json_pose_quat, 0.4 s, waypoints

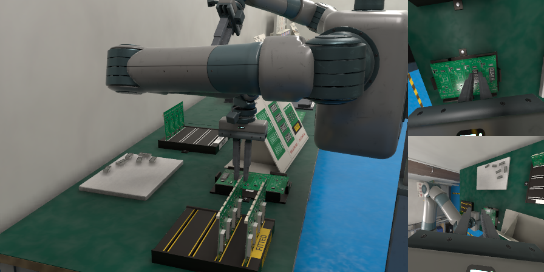R 510 -200 367, -2 71 -71, 1 -71 -71, 30. L 350 -42 39, 1 -1 -100, 98 17 1, 15. Base. Camera -68 1005 516, 44 -85 -30, -89 -46 1
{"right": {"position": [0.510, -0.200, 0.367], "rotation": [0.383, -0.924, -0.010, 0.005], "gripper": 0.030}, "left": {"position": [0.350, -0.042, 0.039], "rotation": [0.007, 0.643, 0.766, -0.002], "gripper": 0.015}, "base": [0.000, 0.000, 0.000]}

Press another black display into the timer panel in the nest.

{"right": {"position": [0.511, -0.200, 0.367], "rotation": [0.381, -0.925, -0.010, 0.008]}, "left": {"position": [0.348, -0.043, 0.031], "rotation": [0.009, 0.642, 0.766, -0.006], "gripper": 0.000}}
